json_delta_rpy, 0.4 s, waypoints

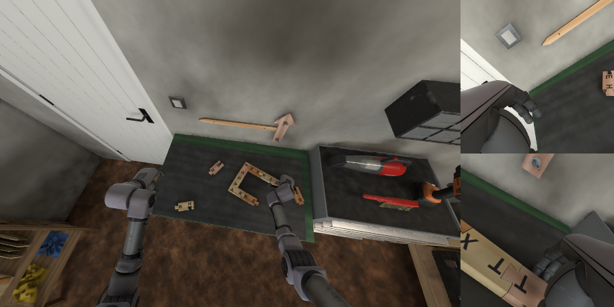R 490 -314 897, 0 0 -100, 85 -52 0, 42, tips 15 17 124, 23 74 125, 5 74 125, -12 43 56, -28 40 51. L 429 329 1151, 0 0 -100, -100 0 0, 66, tips 15 -6 124, 24 -87 125, 5 -87 125, -11 -40 66, -27 -38 59. Base. Head 0 63. Camera 223 0 1846, 45 0 -89, 0 -100 0

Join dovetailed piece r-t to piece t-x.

{"right": {"position": {"x": -5.2, "y": -8.0, "z": 33.4}, "rotation": {"roll": 0.0, "pitch": -0.1, "yaw": -3.5}, "grip": 0.53, "thumb": {"thumb_x": 0.0, "thumb_y": -5.0, "thumb_z": -0.3}, "index": {"index_x": 0.1, "index_y": 5.9, "index_z": 0.0}, "middle": {"middle_x": 0.0, "middle_y": 5.9, "middle_z": -0.1}, "ring": {"ring_x": 0.1, "ring_y": -0.2, "ring_z": 0.1}, "little": {"little_x": 0.3, "little_y": -0.2, "little_z": 0.1}}, "left": {"position": {"x": 0.0, "y": 0.3, "z": 0.1}, "thumb": {"thumb_x": 0.1, "thumb_y": 0.0, "thumb_z": 0.0}, "index": {"index_x": 0.1, "index_y": 0.2, "index_z": 0.0}, "middle": {"middle_x": 0.0, "middle_y": 0.4, "middle_z": 0.0}, "ring": {"ring_x": -0.1, "ring_y": 0.1, "ring_z": -0.5}, "little": {"little_x": 0.0, "little_y": 0.0, "little_z": 0.1}}, "base": {"forward": 0.1, "left": 0.2, "turn_left": 0.0}}
